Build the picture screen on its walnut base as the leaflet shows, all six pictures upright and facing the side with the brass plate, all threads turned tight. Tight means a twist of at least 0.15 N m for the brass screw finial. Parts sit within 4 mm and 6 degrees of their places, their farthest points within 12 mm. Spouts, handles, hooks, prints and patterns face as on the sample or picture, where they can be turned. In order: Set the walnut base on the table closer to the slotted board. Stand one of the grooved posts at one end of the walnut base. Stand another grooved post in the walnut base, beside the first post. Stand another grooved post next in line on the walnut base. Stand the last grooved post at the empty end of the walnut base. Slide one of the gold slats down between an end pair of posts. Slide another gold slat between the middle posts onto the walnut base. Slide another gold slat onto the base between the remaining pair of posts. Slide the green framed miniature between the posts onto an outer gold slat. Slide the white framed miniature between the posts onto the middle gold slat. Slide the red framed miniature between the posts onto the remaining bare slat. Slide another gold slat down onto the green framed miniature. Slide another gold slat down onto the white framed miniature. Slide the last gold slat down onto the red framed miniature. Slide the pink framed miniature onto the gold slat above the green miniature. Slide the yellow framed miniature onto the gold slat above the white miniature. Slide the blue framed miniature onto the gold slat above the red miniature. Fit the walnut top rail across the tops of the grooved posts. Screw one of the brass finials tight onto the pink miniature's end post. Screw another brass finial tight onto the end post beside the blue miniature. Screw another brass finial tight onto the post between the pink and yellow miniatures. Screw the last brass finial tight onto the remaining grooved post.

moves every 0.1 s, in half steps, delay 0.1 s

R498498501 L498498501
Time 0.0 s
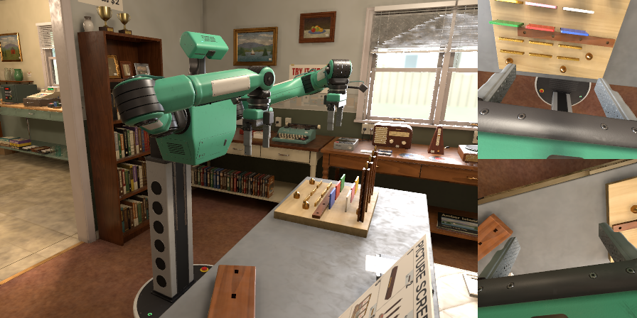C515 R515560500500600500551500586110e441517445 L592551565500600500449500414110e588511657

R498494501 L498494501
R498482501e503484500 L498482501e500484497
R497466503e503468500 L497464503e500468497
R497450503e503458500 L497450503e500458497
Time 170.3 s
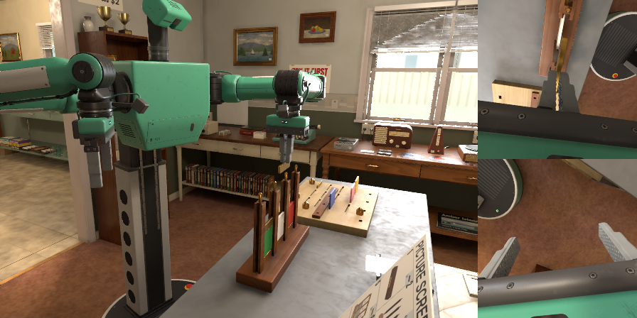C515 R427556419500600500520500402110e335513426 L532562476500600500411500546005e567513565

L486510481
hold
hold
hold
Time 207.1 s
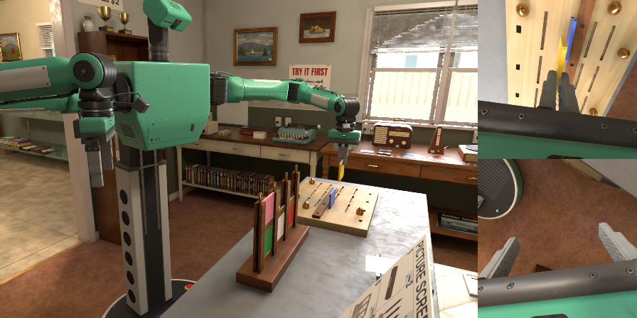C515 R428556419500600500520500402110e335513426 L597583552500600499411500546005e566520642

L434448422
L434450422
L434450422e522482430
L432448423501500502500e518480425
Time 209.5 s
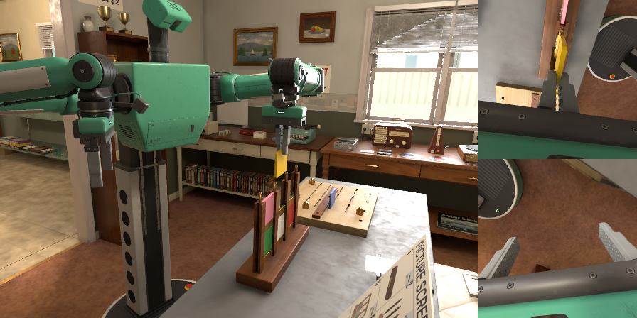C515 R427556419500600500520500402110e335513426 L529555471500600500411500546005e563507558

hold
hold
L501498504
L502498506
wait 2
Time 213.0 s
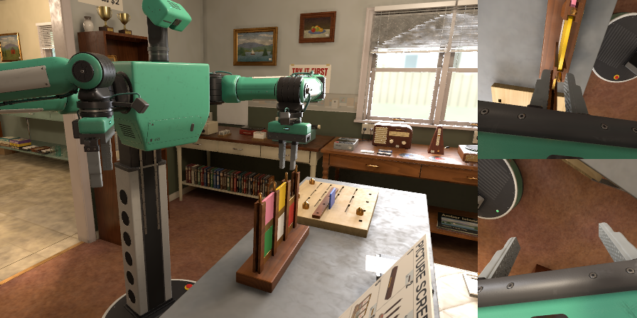C515 R427556419500600500520500402110e335513426 L535566478499600499411500546020e567513565

L562498583
L566498590
L566500590e517500595
L565504589e512498591
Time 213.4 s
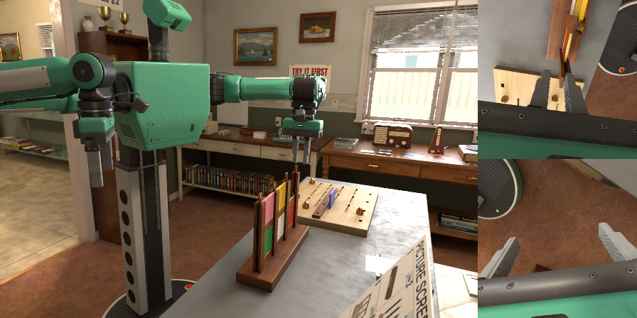C515 R428556419500600500520500402110e335513426 L550567497499600499411500546020e573515589

L565510587e507504588
L562528585e503514589
L561544581
L558554578
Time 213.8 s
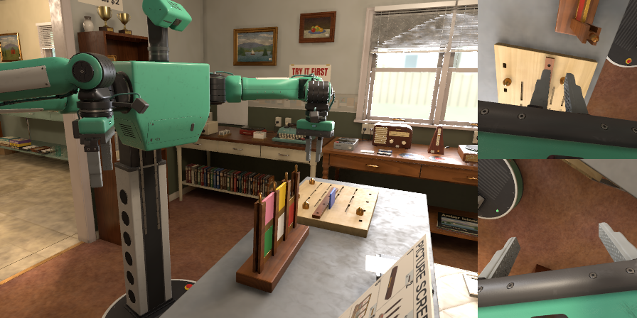C515 R427556419500600500520500402110e335513426 L562571513499600499411499546020e574516604

L556560577
L554560573
L554558573
L555558575e486512557
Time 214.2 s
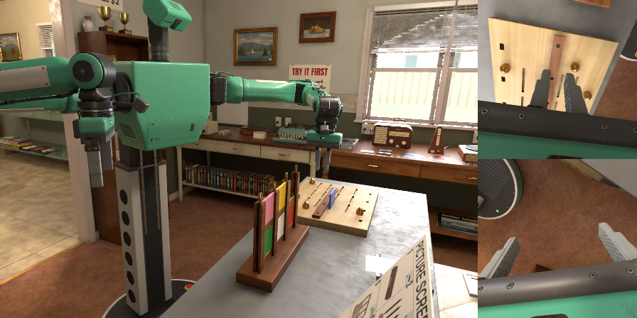C515 R428556419500600500520500402110e335513426 L574583528499600499411499546020e572521620

L552558574
L549556571
L547552565
L541542556502500499500
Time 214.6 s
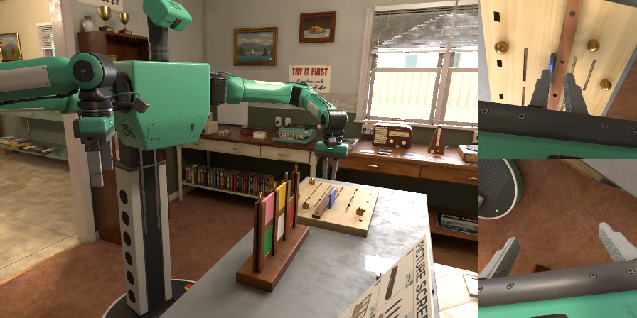C515 R428556419500600500520500402110e335513426 L585596543498600499411499546020e569524633

L531534545
L522524531
L513514521
L505504511
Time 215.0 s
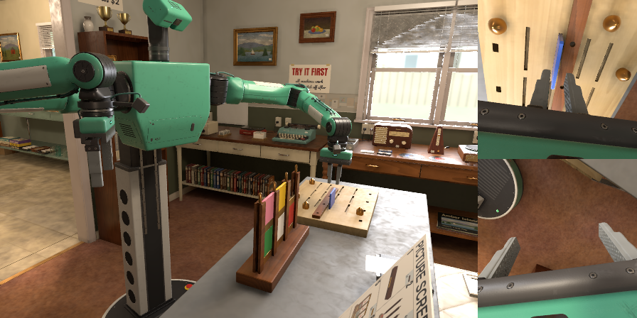C515 R428556419500600500520500402110e335513426 L591603551498600499411499546020e567526638

L501500504
hold
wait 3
L496498501
L496498499
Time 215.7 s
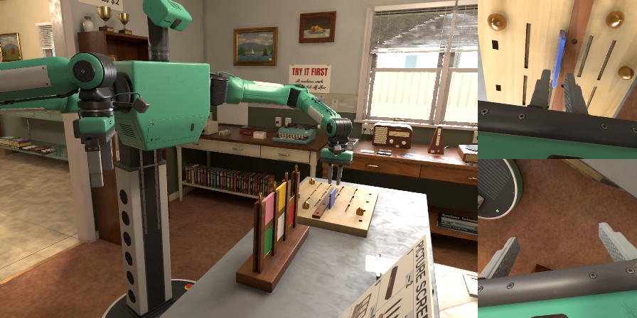C515 R428556419500600500520500402110e335513426 L592603552499600500411499546020e566526639

hold
hold
hold
L498510501
L498524501
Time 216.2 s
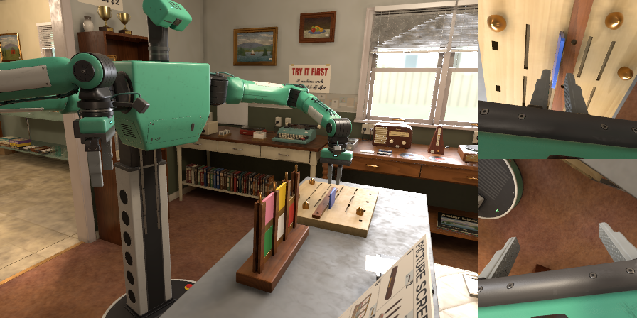C515 R428556419500600500520500402110e335513426 L592603551499600499411499546020e567526639

L498530501
L498526501
L498522501
L499520503e503502491
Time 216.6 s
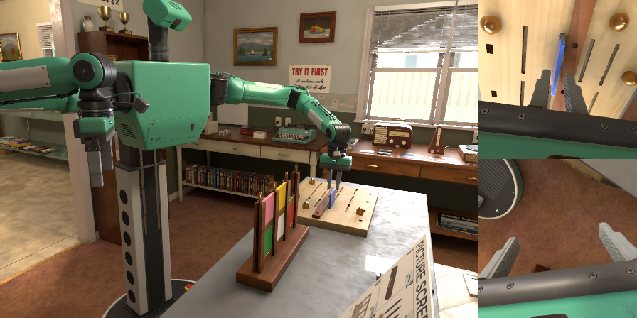C515 R428556419500600500520500402110e335513426 L592609551499600500411499545020e567528638

L499518503
L501514502
L498508501
hold
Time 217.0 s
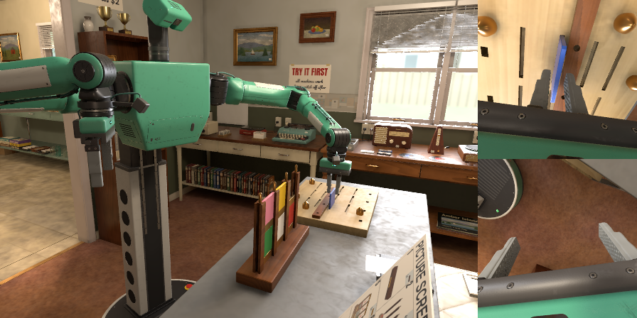C515 R428556419500600500520500402110e335513426 L592613551499600500411499545020e567528637

hold
L499498503499500498480
hold
hold
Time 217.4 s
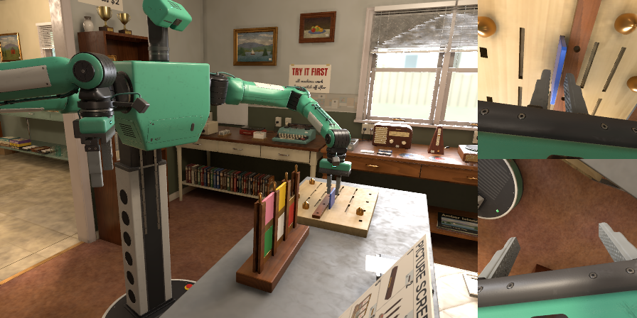C515 R428556419500600500520500402110e335513426 L592614551499600499411500546008e567529637

hold
hold
hold
L498480501
L497462499
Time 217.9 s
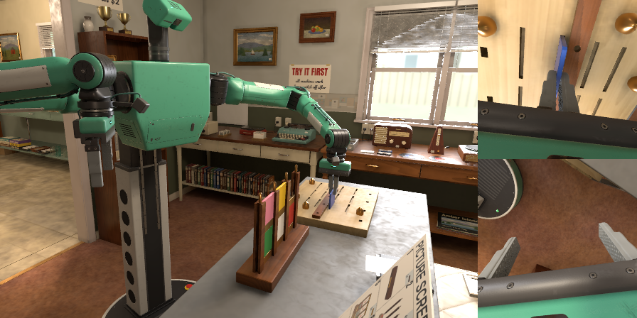C515 R428556419500600500520500402110e335513426 L592613551499600499411500545005e567528637

L488448489
L478442476
L465430461
L458420452
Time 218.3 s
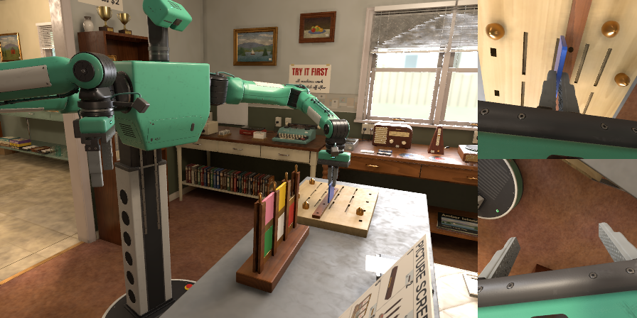C515 R428556419500600500520500402110e335513426 L589602548500600499411500545005e567526637

L455416449e514476464
L454414447e515474460
L452414448e515474453
L452416448e514476452
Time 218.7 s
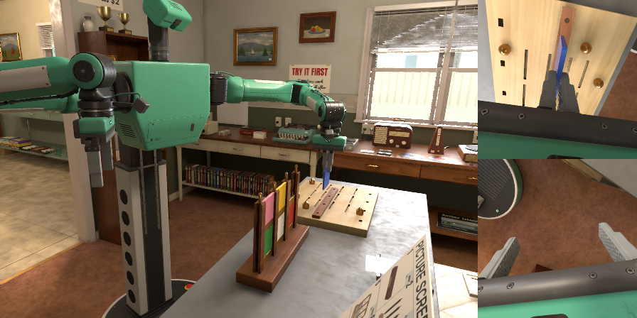C515 R428556419500600500520500402110e335513426 L578582536500600500411500546005e570520629

L452416448e514476450
L452414448e512474444
L455416449e511470440
L452418448499500503500e508464439
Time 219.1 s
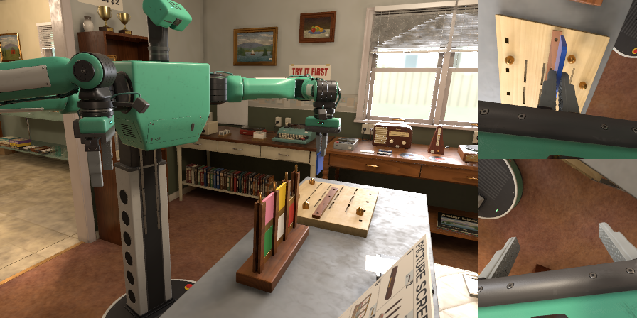C515 R428556419500600500520500402110e335512426 L568565525500600500411500546005e573514618

L446426441
L440440435
L435462426
L432484423500500500500
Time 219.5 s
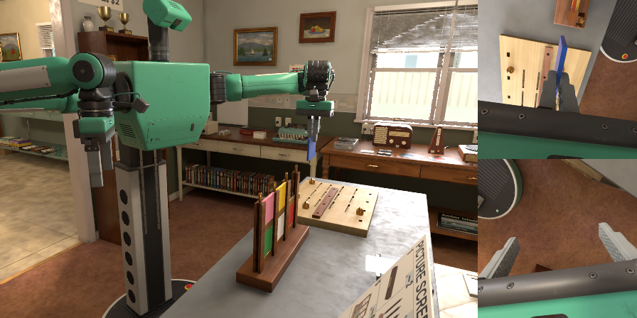C515 R427556419500600500520500402110e335513426 L556552511499600500411499546005e574509602

L436496428
L443500438e492494421
L453504452e491494438
L464508465e491498452
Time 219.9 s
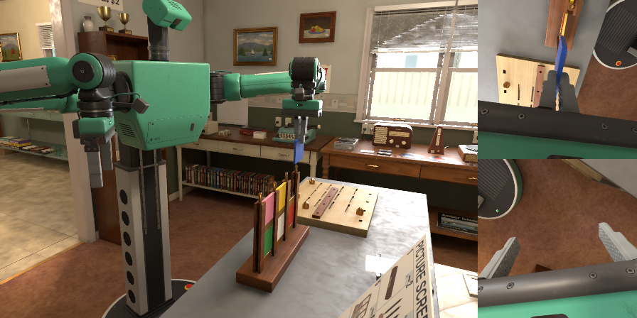C515 R428556419500600500520500402110e335512426 L545552498499600500411499546005e573508588

L476510476
L484506484
L492504494
hold
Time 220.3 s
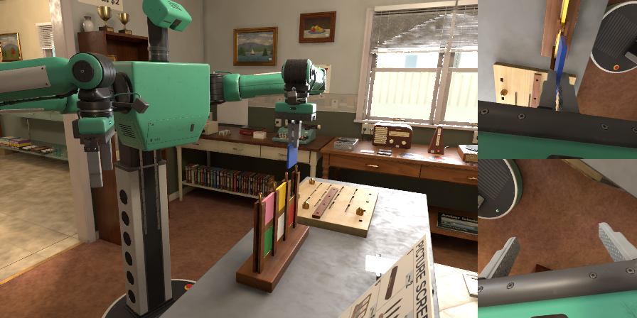C515 R427556419500600500520500402110e335513426 L540555492499600500411499546005e571508580

hold
hold
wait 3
L501500504
hold
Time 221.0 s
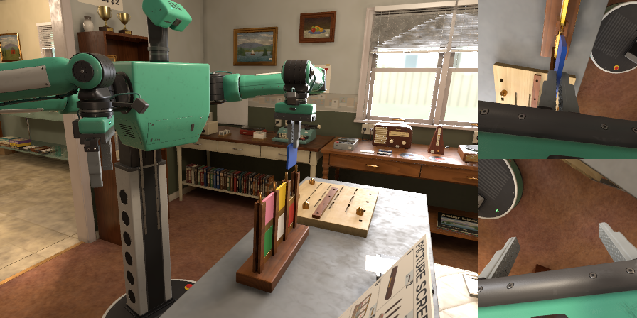C515 R427556419500600500520500402110e335513426 L540555492499600500411499546005e571508580

hold
hold
L501514504
L501530504
L499534504
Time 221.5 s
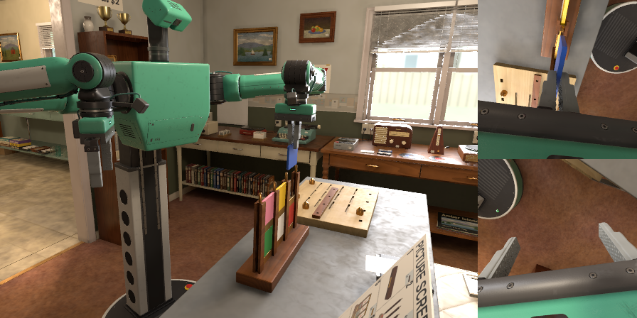C515 R427556419500600500520500402110e335513426 L540556492499600500411500546005e571508581

L499528503
L499524503
L499524504
L499530504
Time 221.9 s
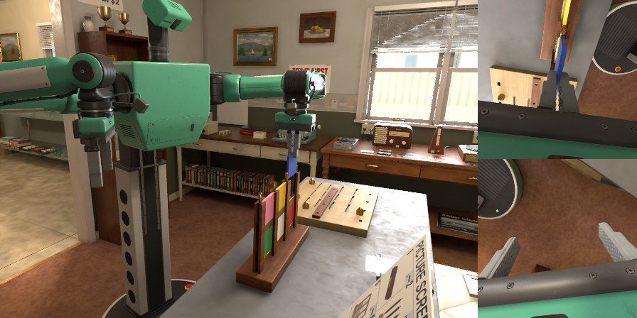C515 R427556419500600500520500402110e335513426 L540563492499600500411499546005e572512581

L501538502
L501548502
L499550503e499520496
L499546503
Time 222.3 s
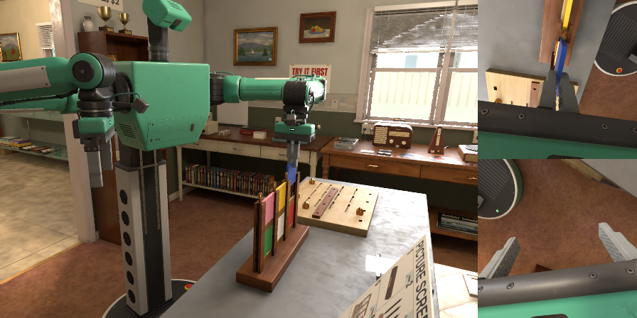C515 R427556419500600500520500402110e335513426 L540571492499600500411499546005e572516581

L499538503
L499528504
L499518504500500500510
L501510504500500500509
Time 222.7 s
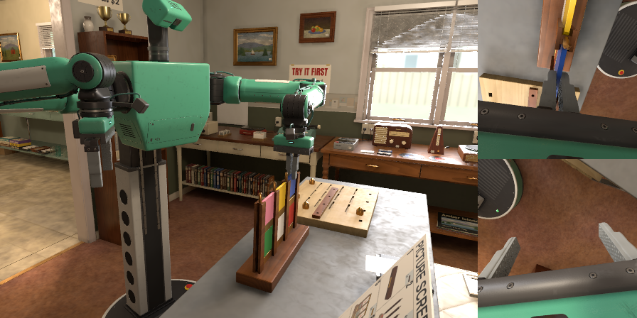C515 R427556419500600500520500402110e335513426 L540580492499600500411499546005e572520580

L501502502
hold
hold
hold
L499478504
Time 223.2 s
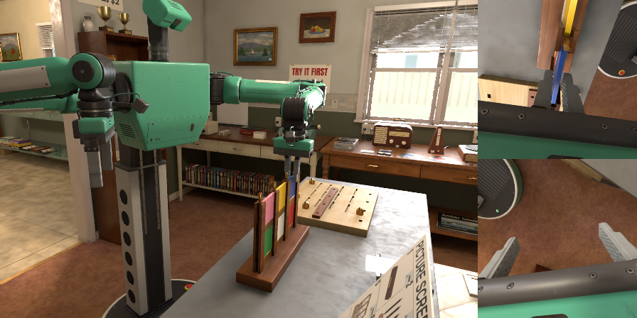C515 R427556419500600500520500402110e335513426 L540581492499600500411499546014e572521580

L502458506500500500530
L505444511
L510442518
L513450521
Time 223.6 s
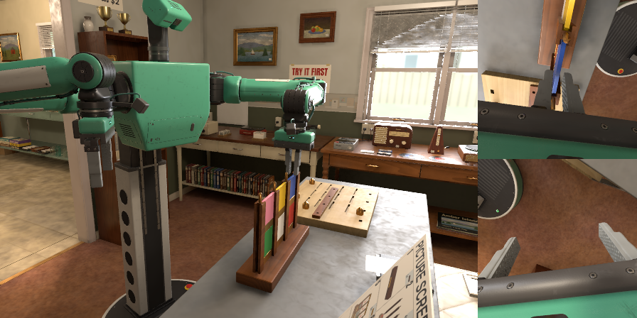C515 R427556419500600500520500402110e335513426 L541574493499600500411499546014e572517581

L517466528e504478526
L527482540
L538496553
L549508569
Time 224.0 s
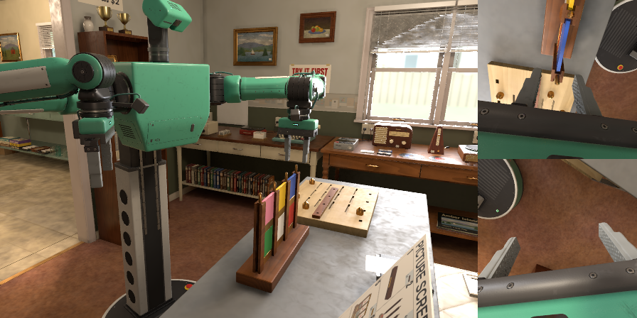C515 R427556419500600500520500402110e335513426 L545566498499600500411499546044e573513588

L557520581
L557538581
L553556576e499520578
L549568571
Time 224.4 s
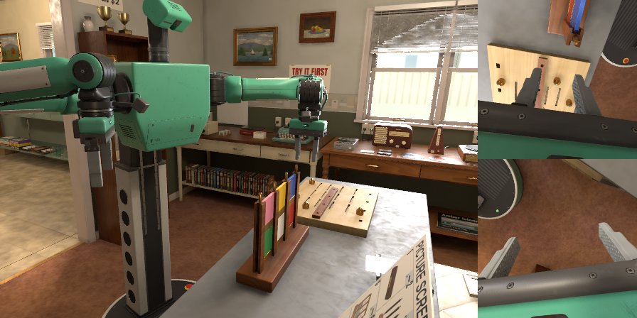C515 R427556419500600500520500402110e335513426 L557572515499600500411499546044e574517609

L546570567
L546572567
L546570567
L546572567
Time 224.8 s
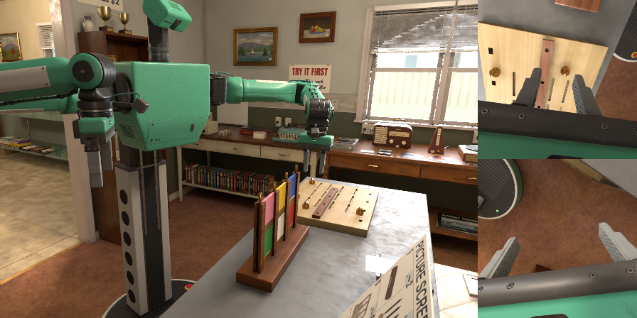C515 R428556419500600500520500402110e335513426 L567588529499600500411499546044e571523624

L546572567
L548570567e485512547
L546570565e486506542
L543566564
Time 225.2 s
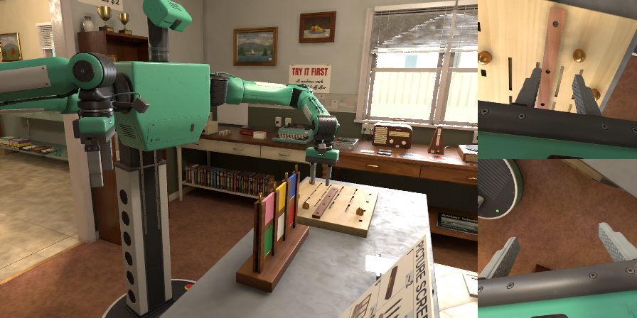C515 R428556419500600500520500402110e335513426 L578603543498600500411499545044e568526634

L539562559
L534550550
L527540540
L519528528499500498500
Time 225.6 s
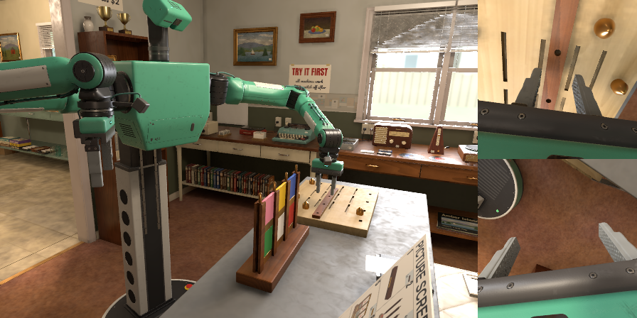C515 R428556419500600500520500402110e335513426 L585615553498600500411499545044e566528639

L510518520
L505508509
hold
L498498501
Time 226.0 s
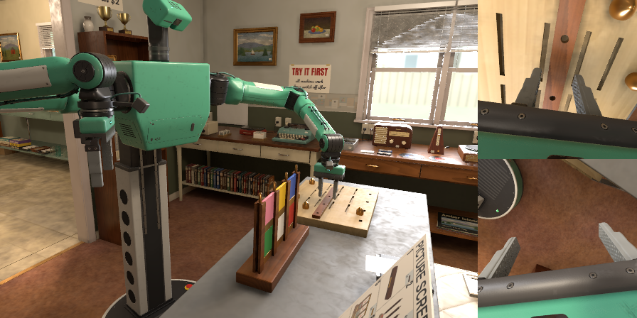C515 R428556419500600500520500402110e335513426 L588619557499600499411500545044e565529641

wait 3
L498498501
L497498499
hold
hold
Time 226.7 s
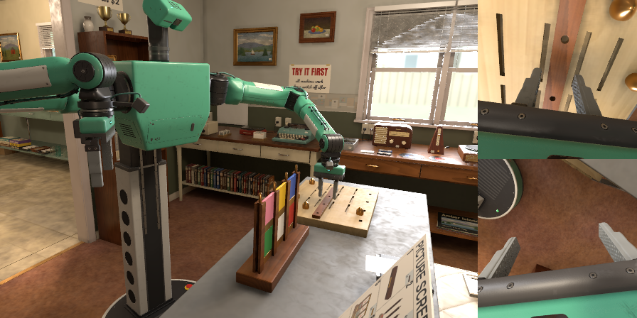C515 R428556419500600500520500402110e335513426 L588619557499600499411500545044e565529641

hold
L496510501
L496522501
L496524501
L498518501
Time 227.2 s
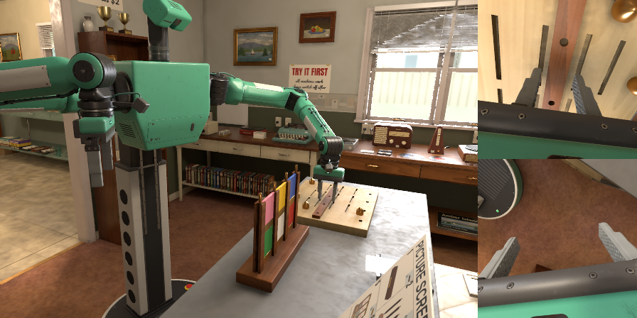C515 R428556419500600500520500402110e335513426 L588622557499600499411499545044e565530640

L499510503
hold
hold
L498498501500500500460
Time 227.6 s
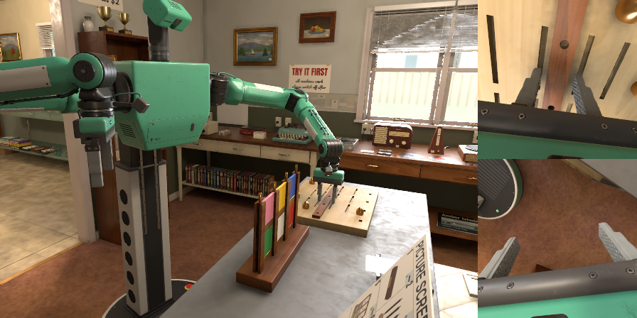C515 R428556419500600500520500402110e335513426 L588624557499600499411500545044e566531640

L498498501500500500460
L500498500500500500464
hold
hold
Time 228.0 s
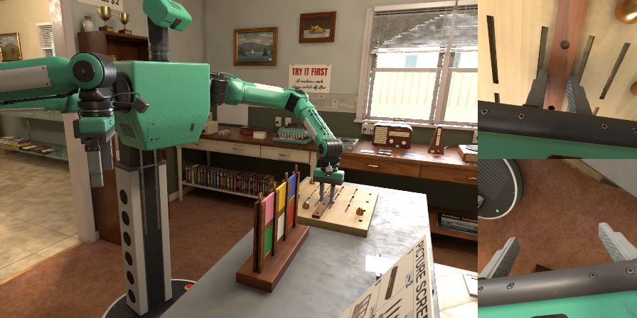C515 R428556419500600500520500402110e335513426 L588624557499600499411499545027e566531640

L499498503
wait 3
L498480501
L498460501
L497446499
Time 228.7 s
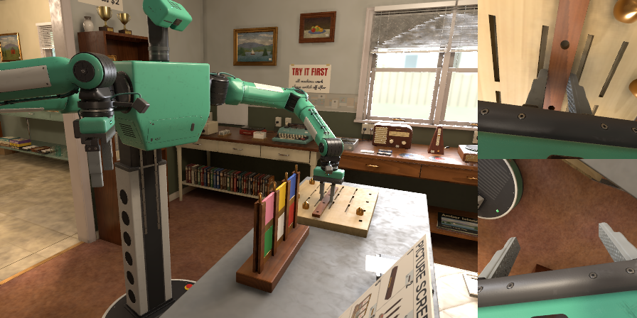C515 R428556419500600500520500402110e335513426 L588621557499600499411499545027e565530641

L497442497
L490432488
L485420479e504474499
L481406472
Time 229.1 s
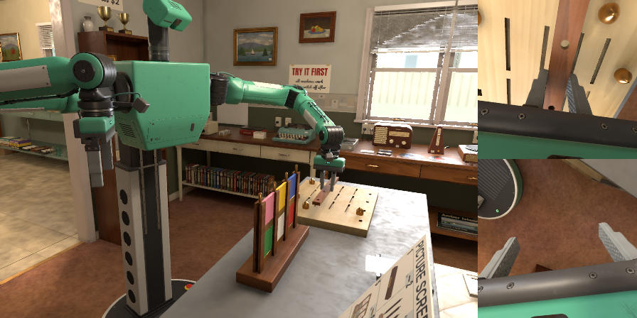C515 R428556419500600500520500402110e335513426 L586607555499600499411500546027e565526642

L478396469
L475394468
L477394467
L477394467
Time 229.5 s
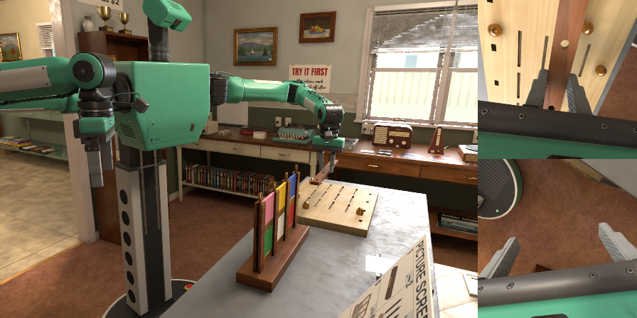C515 R428556419500600500520500402110e335513426 L582585548499600499411500545027e566521640

L474396464e514470471
L464414451e515468455
L454438435
L443468419
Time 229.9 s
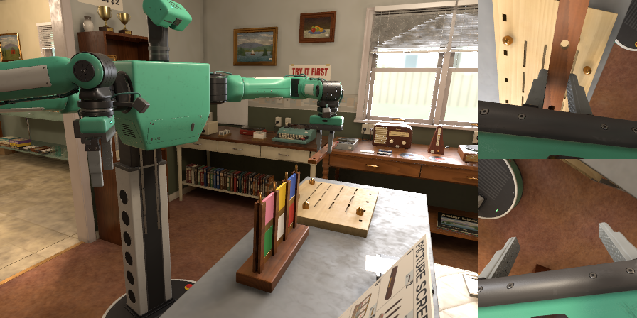C515 R427556419500600500520500402110e335513426 L574567538499600500411500546027e570515631

L438486410
L435498407498500501500
L436498409e513496402
L437498411e508492397
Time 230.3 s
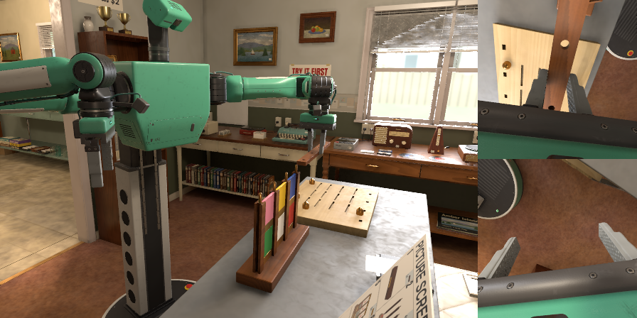C515 R428556419500600500520500402110e335513426 L563566521499600500411499546027e573515616

L436498409e503492394
L436500409
L436498409
L436498409
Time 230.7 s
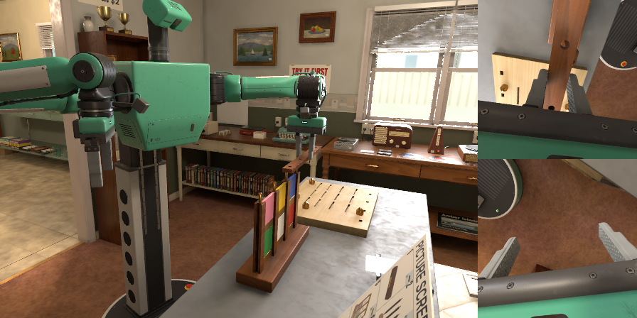C515 R427556419500600500520500402110e335513426 L550566501499600500411499546027e574513594

L437498411
L440498416e472494398
Re503502497 L444498421
L452496433
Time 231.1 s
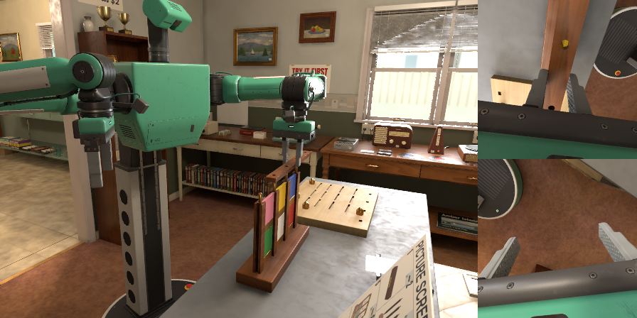C515 R427557419500600500520500402110e335513426 L537566482500600500411500546027e569513572

L461496447
L475500466
L485498478
L491498492
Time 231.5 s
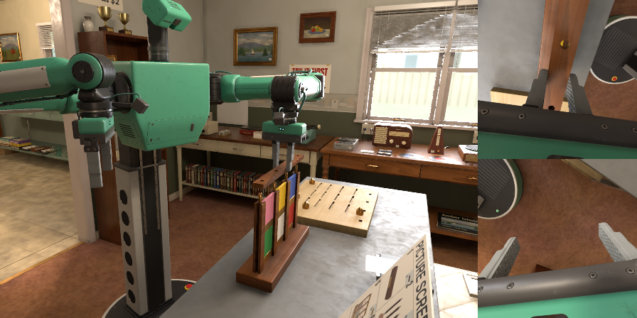C515 R427556419500600500520500402110e335513426 L529566471500600500411500546027e564512559

hold
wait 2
L501498502
L501500502
L501510502
